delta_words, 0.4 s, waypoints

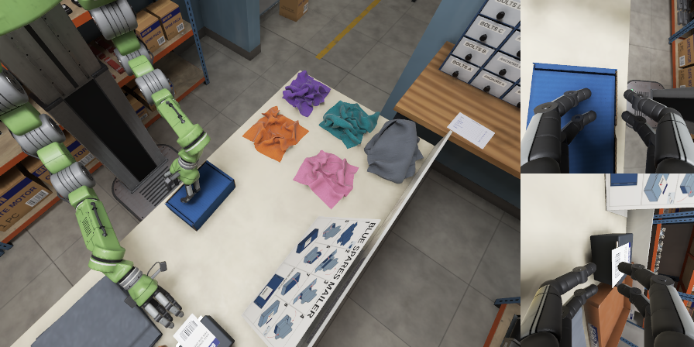R -271 922 11, 66 50 -56, 38 -87 -32, 30, tips 19 -23 146, 18 23 147, -18 23 147, -18 -23 147. L -300 914 401, -37 90 -24, -78 -17 60, 46, tips 18 31 147, 18 -31 147, -18 -24 145, -18 31 146. Base. Camera 1806, -2 89 45, 100 2 0

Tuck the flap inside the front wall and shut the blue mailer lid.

R right 4 down 2 near 3 tipaway 0 close 5t500504500i500495500m500494500r500505500 L right 1 down 4 tipleft 1 close 1t500500500i500500500m500461501r500500500 B500500500
